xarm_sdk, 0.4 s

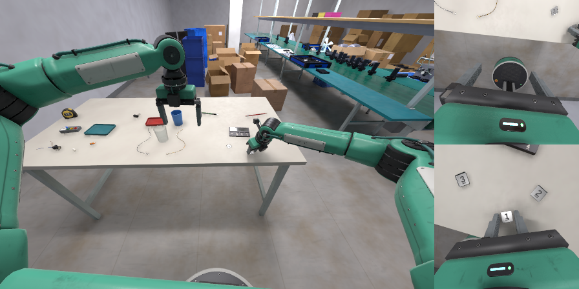R 712 -148 16, 31 18 -93, 50 -87 0, 33. L 568 155 284, 0 0 -100, 0 -100 0, 110. Camera 140 5 564, 74 5 -67, 6 -100 0
right.set_servo_cartesian([712.0, -148.2, 16.4, -179.8, -21.0, 30.0])
right.set_gripper_position(252)
left.set_servo_cartesian([567.8, 155.3, 283.9, -180.0, 0.1, 0.0])
left.set_gripper_position(850)

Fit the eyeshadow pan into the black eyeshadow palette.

right.set_servo_cartesian([711.8, -148.2, 15.5, -180.0, -21.4, 30.1])
right.set_gripper_position(229)
